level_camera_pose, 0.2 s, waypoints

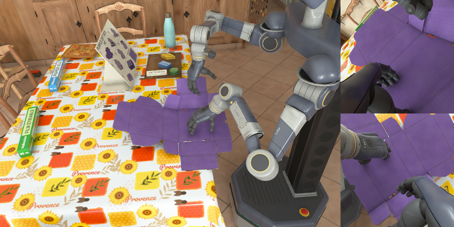R 105 682 1045, 50 84 20, -77 54 -35, 86, tips 15 -4 125, 21 97 126, 4 98 125, -12 98 122, -28 98 106. L 74 816 901, 1 100 0, 99 -1 -17, 64, tips 15 -7 125, 21 -87 125, 4 -85 125, -12 -86 122, -27 -88 109. Base. Camera 1593, -5 62 78, 100 8 0
R526670511550584520423554465086t500500500i500500500m500500500r500500500l500500500 L519704475501600500599499483064t500500500i500500500m500500500r500500500l500500500 B500500500

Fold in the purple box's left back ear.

R525682503562576520428565477086i500499500l500501500 L519706475504600499599496483061t500501500i500502500m500504501
